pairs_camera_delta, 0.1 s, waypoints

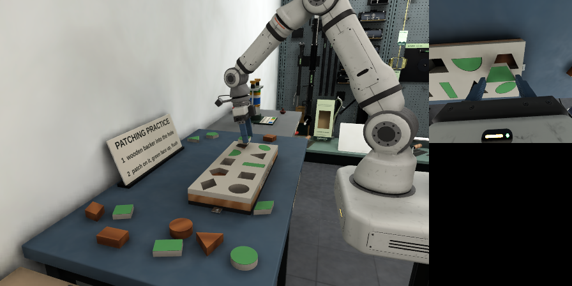R 125 -24 1113, 21 95 24, 32 -30 90, 66. Base. Camera 420, -1 -95 -32

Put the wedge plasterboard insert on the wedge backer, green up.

position x=-7 y=+4 z=+17 rotation rx=+0.3 ry=+1.3 rz=+0.2 grip=-4 | base forward=+0 left=+0 turn_left=+0.0
